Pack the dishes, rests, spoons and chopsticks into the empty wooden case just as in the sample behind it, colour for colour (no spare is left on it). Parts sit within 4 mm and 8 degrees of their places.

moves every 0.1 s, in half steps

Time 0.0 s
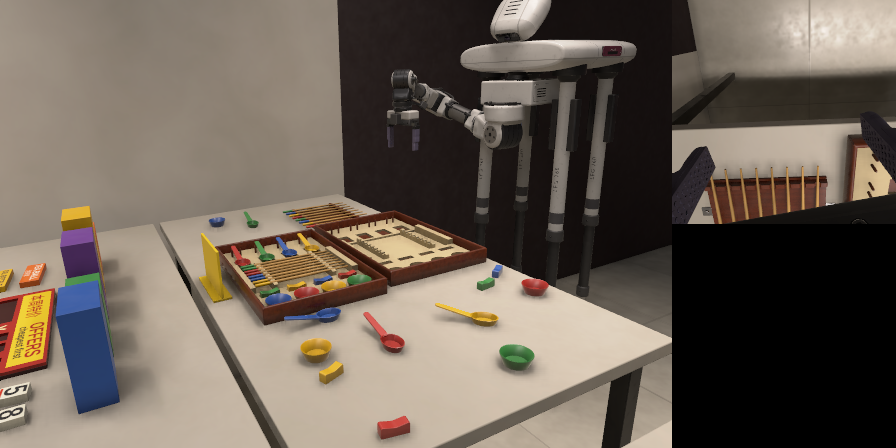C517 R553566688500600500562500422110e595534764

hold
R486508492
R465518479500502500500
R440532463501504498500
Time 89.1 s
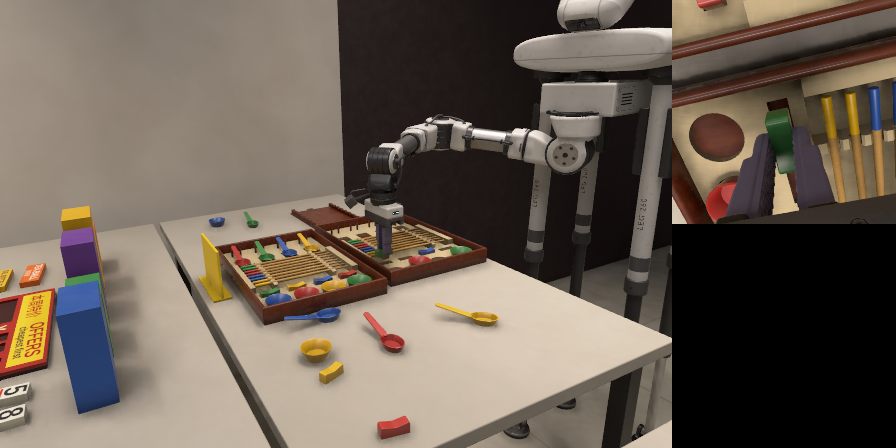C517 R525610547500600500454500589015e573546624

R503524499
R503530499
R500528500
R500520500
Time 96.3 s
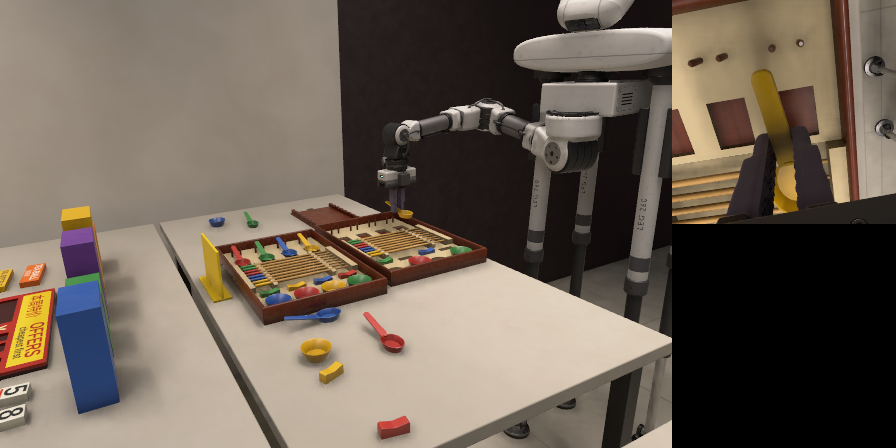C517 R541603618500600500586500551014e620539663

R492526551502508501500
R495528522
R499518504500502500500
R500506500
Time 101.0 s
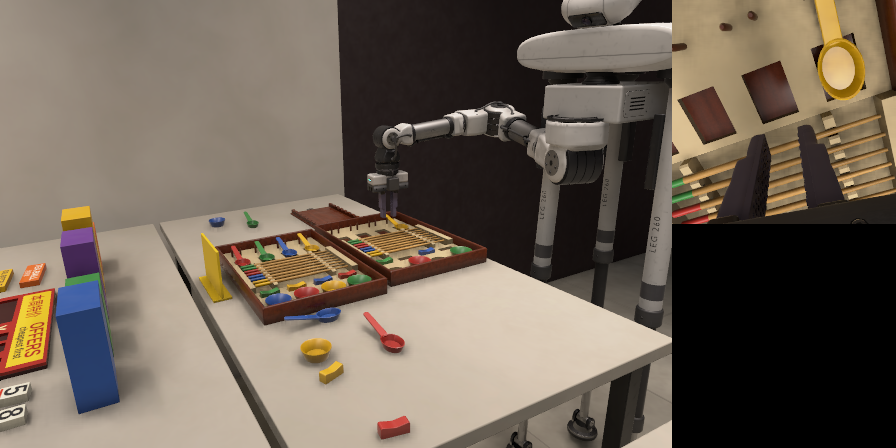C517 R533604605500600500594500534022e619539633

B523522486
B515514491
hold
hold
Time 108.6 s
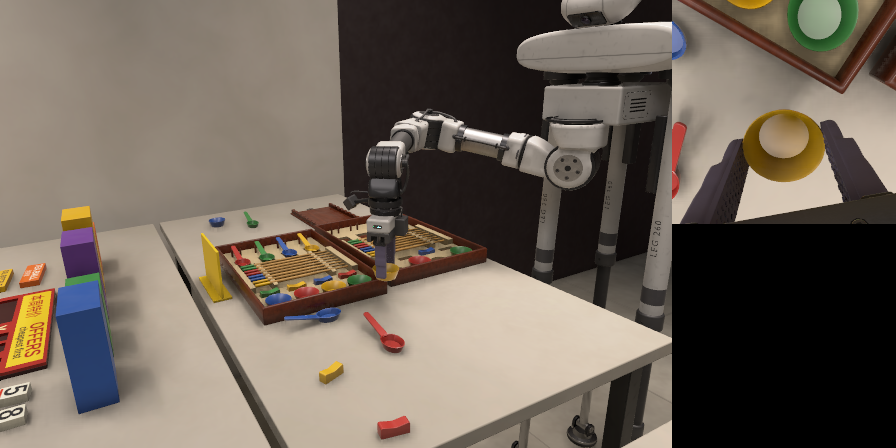C517 R524602498499600500535501594055e558538583

R579500609e575498608
R579500609e585502605
R579500609
R579500609
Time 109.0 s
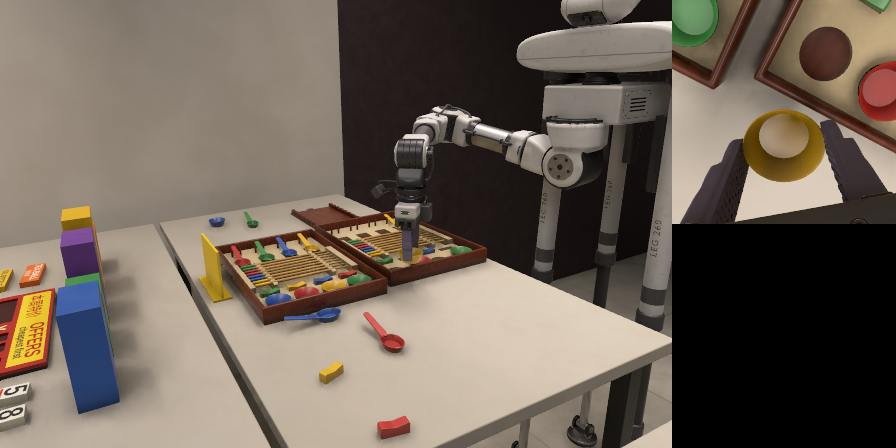C517 R541602521499600500535500594055e576537605

R580500608
R577502604
R568510592
R555518576e605520549
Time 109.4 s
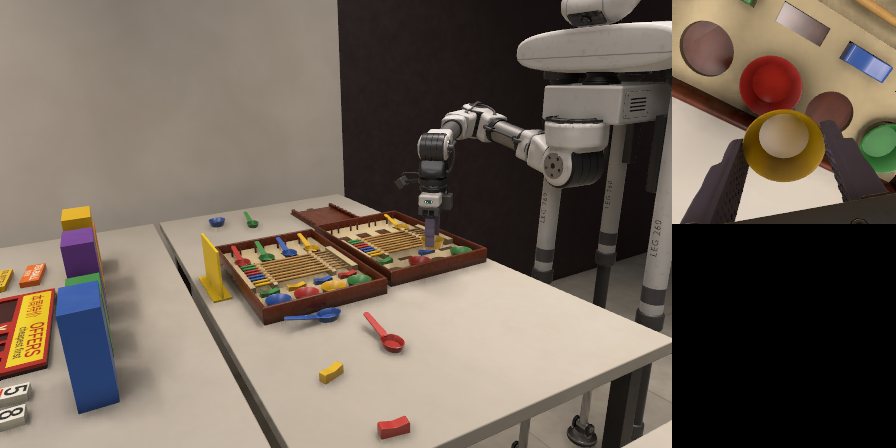C517 R556602543499600500535500594055e601538621

R536524549e568524530
R518524525
R505516509
hold
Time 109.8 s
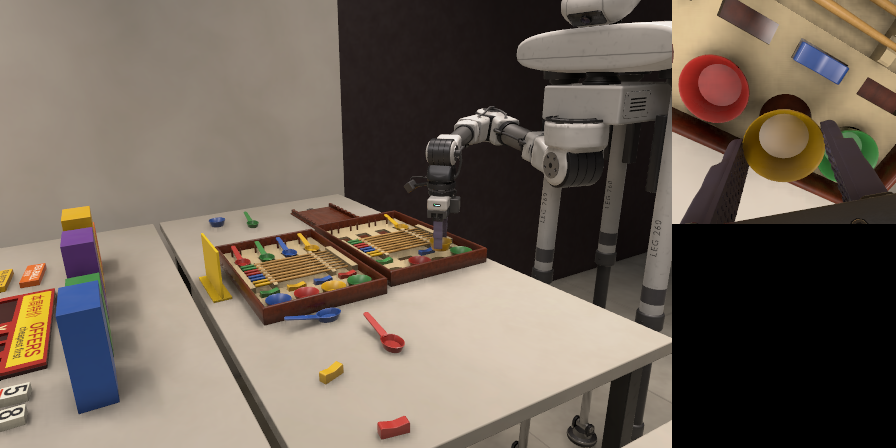C517 R561607549500600500535500594055e610542625

hold
R500500500
R500502500
R502514501
R503528499
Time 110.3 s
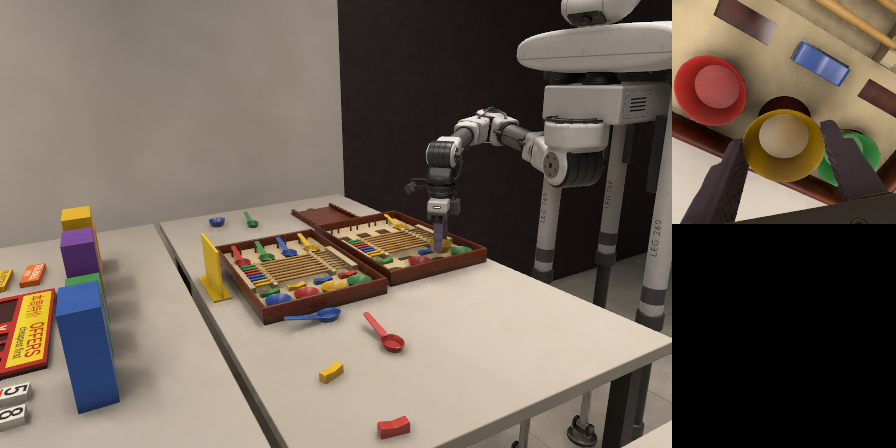C517 R561609550500600500535500594055e610542625

R503536499
R503536499
R500528500
R500518500500500500510
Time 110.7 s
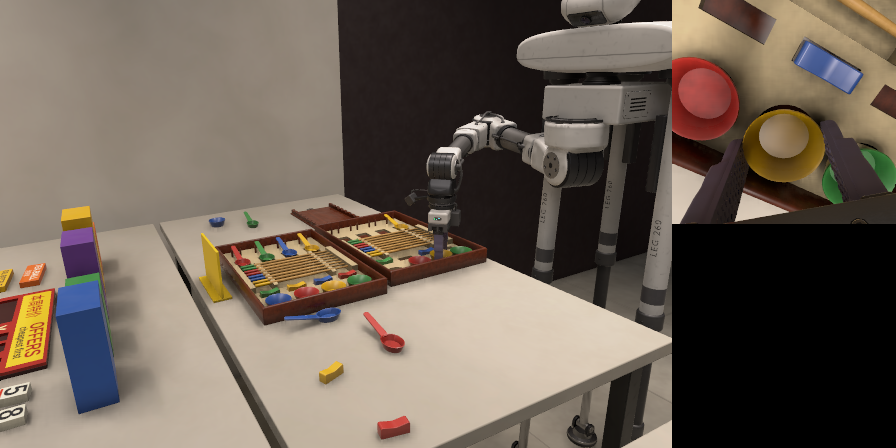C517 R562616550500600500535500594055e610546625

R500510500500500500507
hold
R500502500
hold
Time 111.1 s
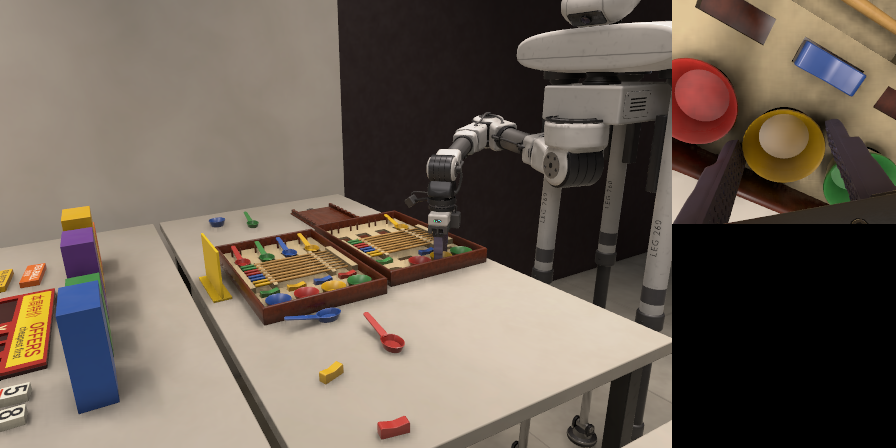C517 R562617550500600500535500594062e609546625

hold
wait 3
R500470500
R499440497500502500500
R490436483500506500500
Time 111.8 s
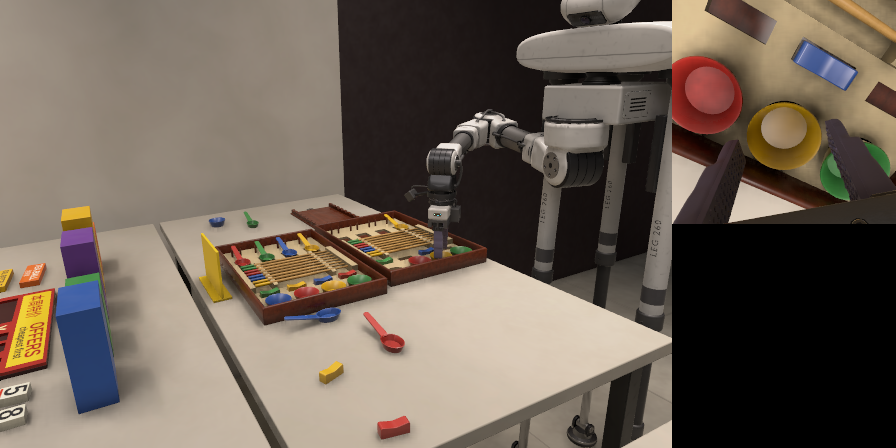C517 R562611549500600500536500593062e610543625

R478450463500512500500
R466470439498516499500
R458484423500518500479
R449494406500522500500
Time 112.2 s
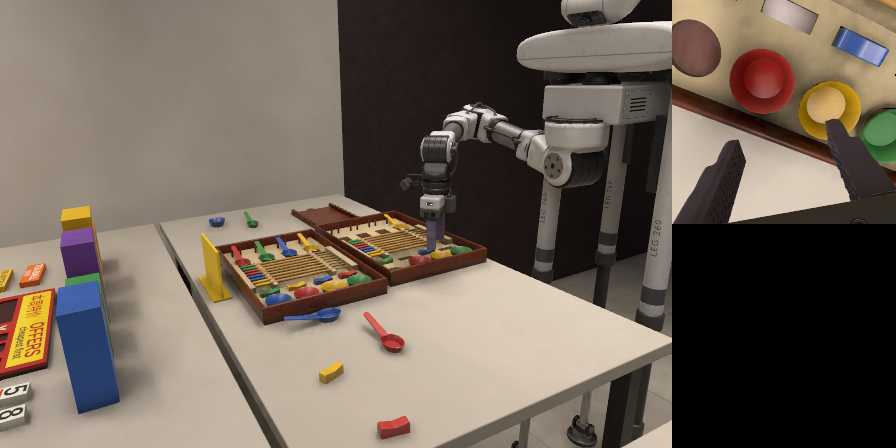C517 R555603538500600500545500589062e596538618

R442498393500526500500
R438500387500526500500
R437502384500526500500e393500403
R437502384499526502500
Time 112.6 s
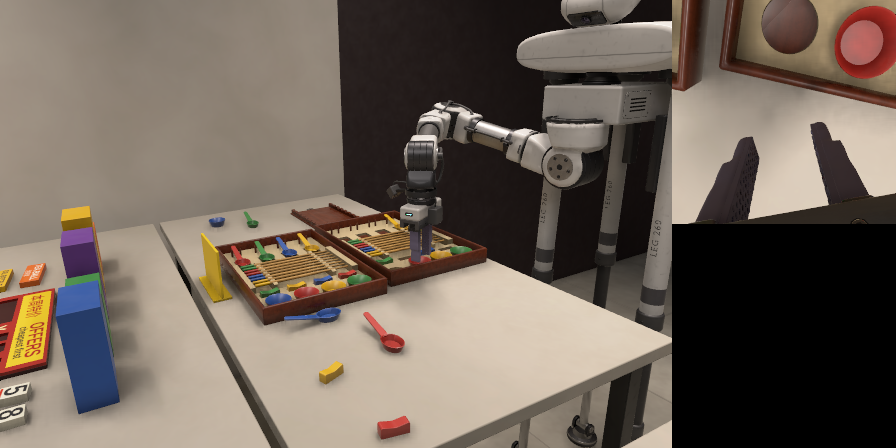C517 R543603515501600500561499579041e572535600

R437502384499528502500
R435500383499528502500
R435500383499528502500
R436500386499526502500
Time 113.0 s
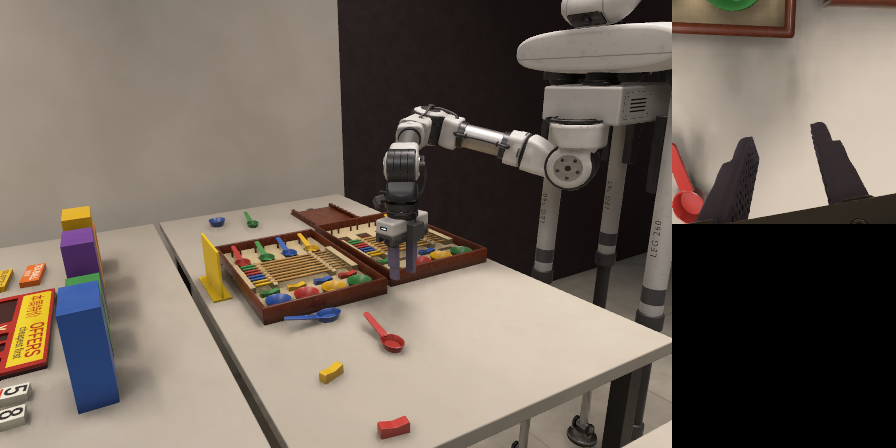C517 R531603493501600500574499567041e556535576

R437502388499526502500
R443504400499524502500
R452506416499520502500
R467508443499514502500
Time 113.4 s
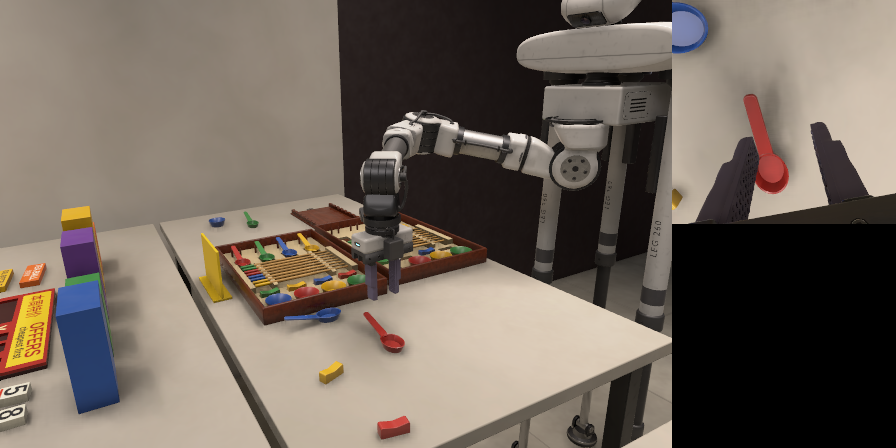C517 R518603469500600500586500552041e548537554

R479512468500508500500
R490510487
hold
R499500502499500502500
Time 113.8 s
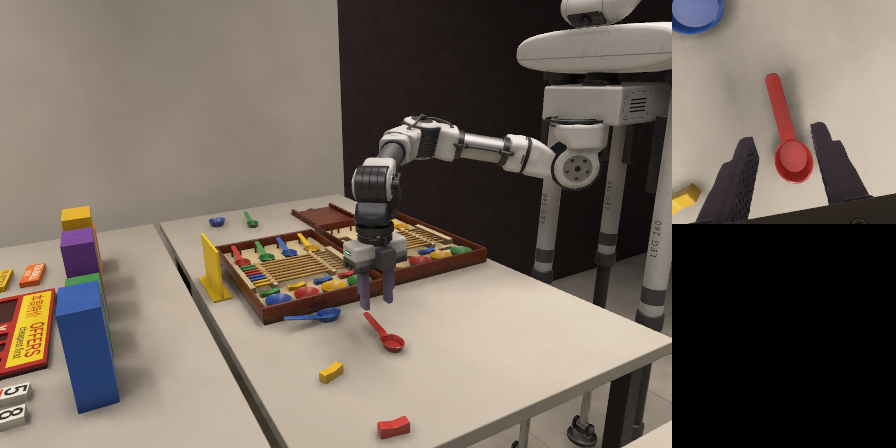C517 R516605464501600500587499549041e547539548

hold
R501500498500500500490
R504504489500502500500
R507510481500504500500
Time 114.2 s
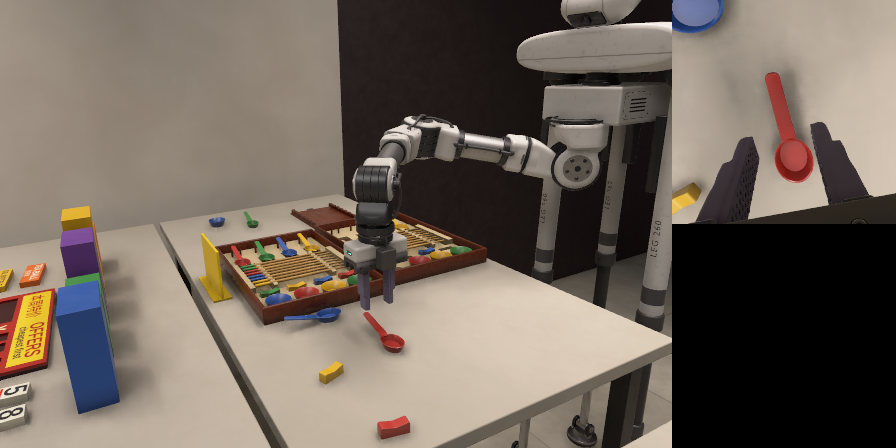C517 R516605463500600500588500548041e547539548

R506524485
R503536493
R501550498
R500556500
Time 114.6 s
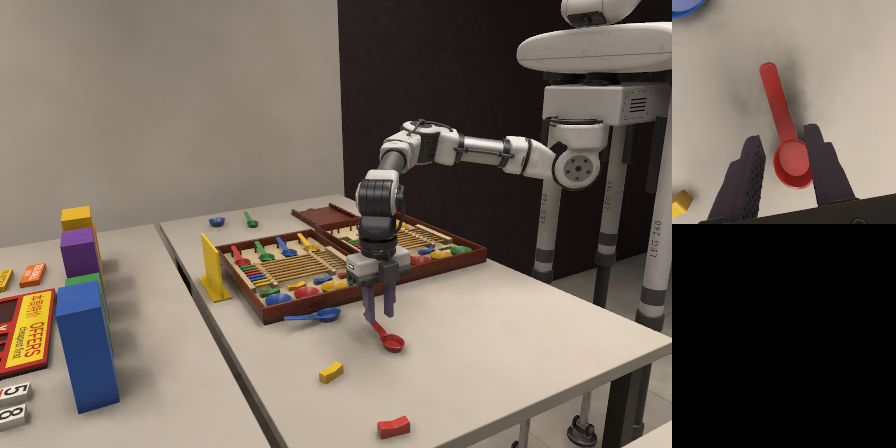C517 R517612461500600500588500547031e546542546

R500546500e496532500
R500528500500500500478e497522501
hold
hold
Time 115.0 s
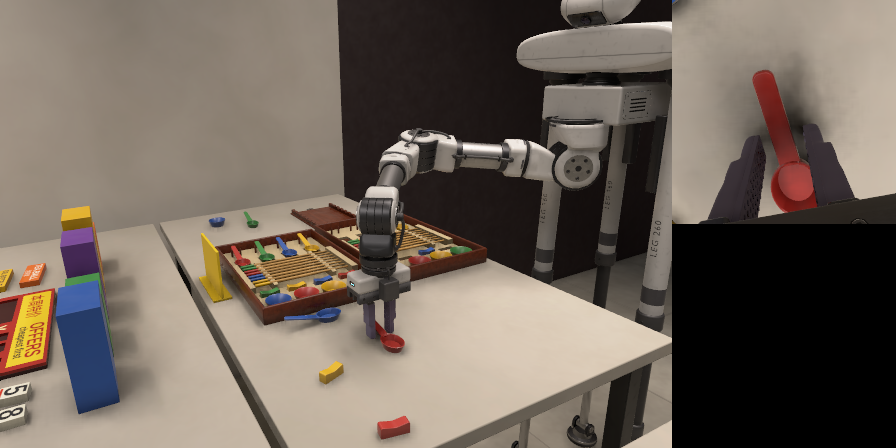C517 R517619461500600500588500547024e546546546

R500498500
hold
hold
hold
hold
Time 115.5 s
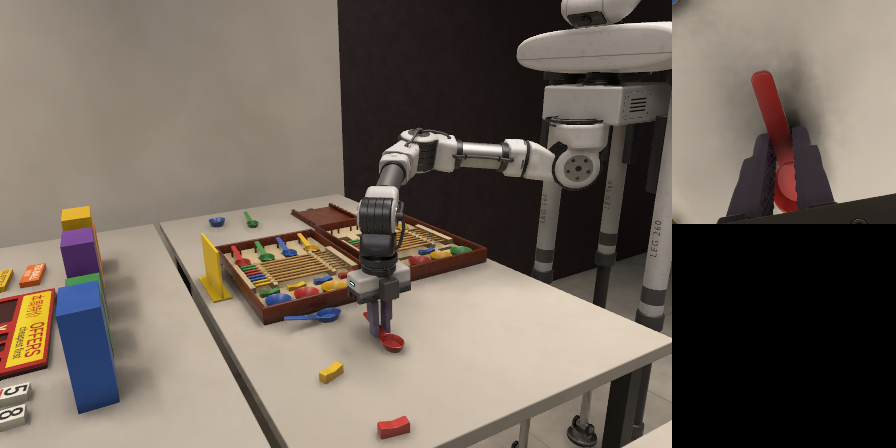C517 R517619461500600500588500547014e546546546

R500482500
R499460504
R496434520
R494424543
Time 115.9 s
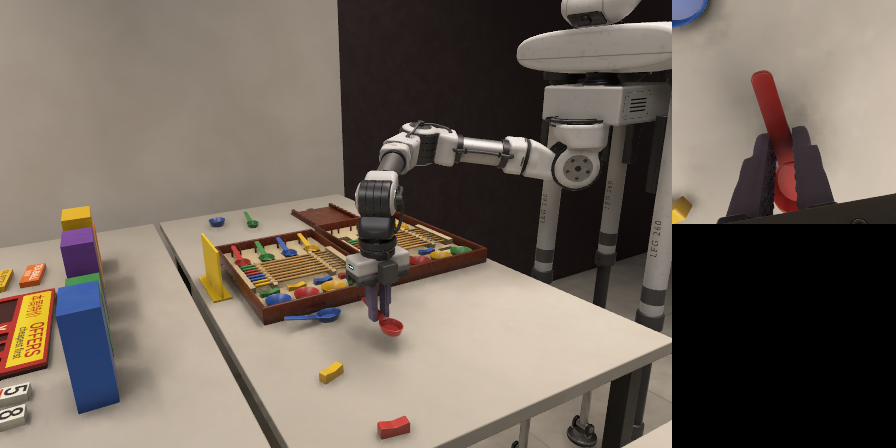C517 R516609464500600500588500547014e547542548

R488440577
R485466606
R483488623
R482498624
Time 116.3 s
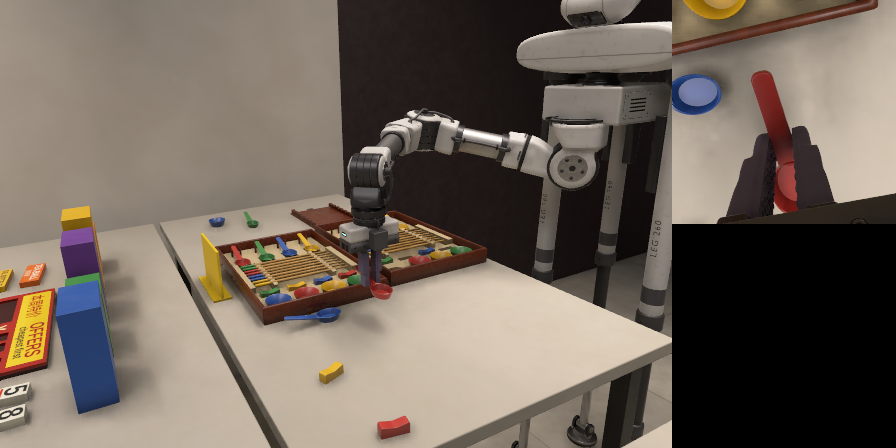C517 R514603483500600500588500547014e551537565

R482500624
R482500624500502500500
R482500624e545506587
R482500624
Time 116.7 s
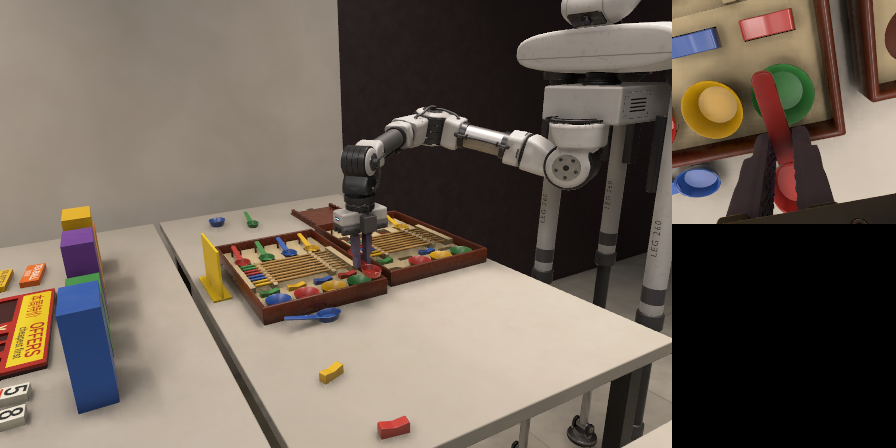C517 R510603512500600500589500546014e560537585

R480500624
R480500624
R482500624
R482502624500500500500
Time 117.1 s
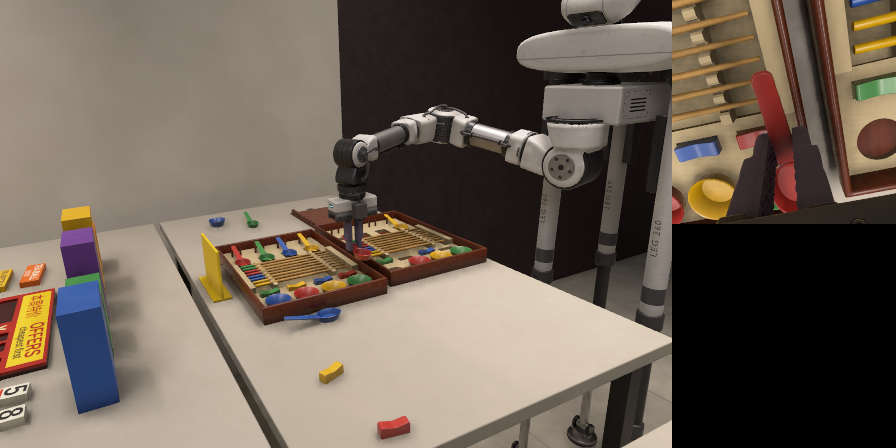C517 R506603538500600500589500546014e570537599

R482502624
R482502624
R482500624
R480500624
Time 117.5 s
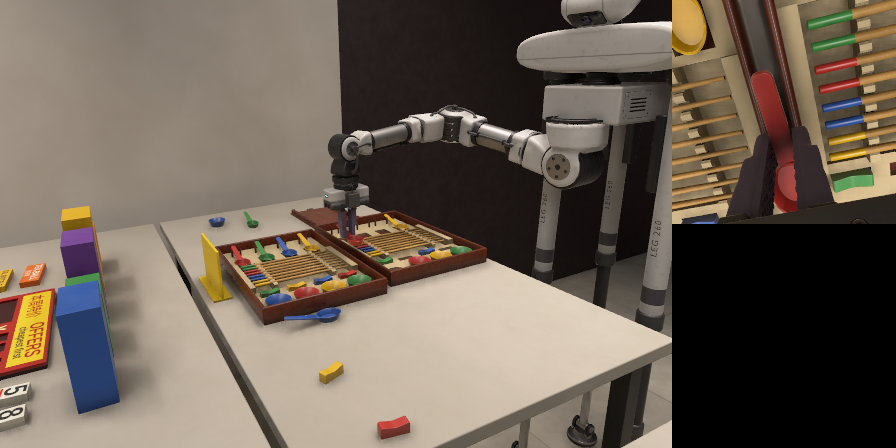C517 R502603561500600500589500546014e580539608

R480500624e532516528
R480500624
R482502624
R482506620
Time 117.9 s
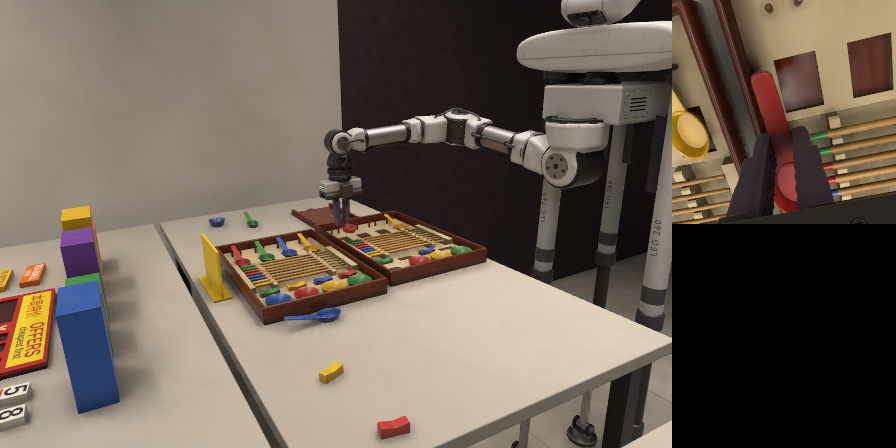C517 R498603591500600499589500546014e585541613

R485514602
R488522579
R492526546
R496526520
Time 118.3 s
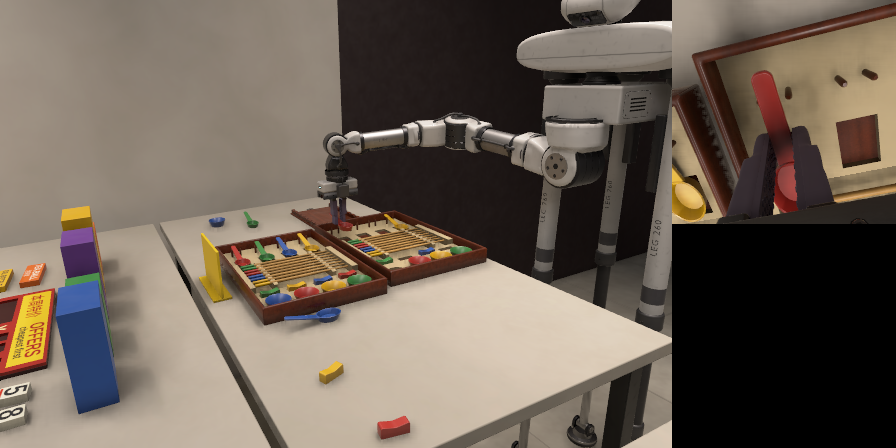C517 R496608605500600500589501546014e586545614

R499516504
R500506500
hold
hold
R499512497498502499500
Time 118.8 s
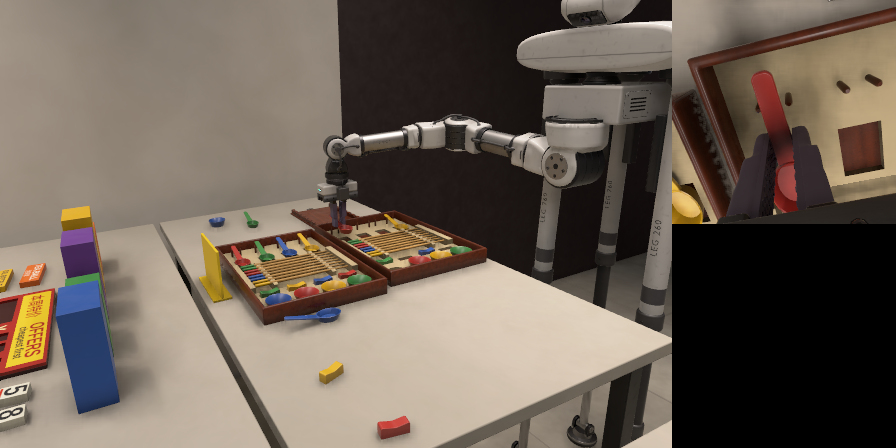C517 R496609605499600500589500546014e586546614

R498524495
R500532496
R500530500
R500522500
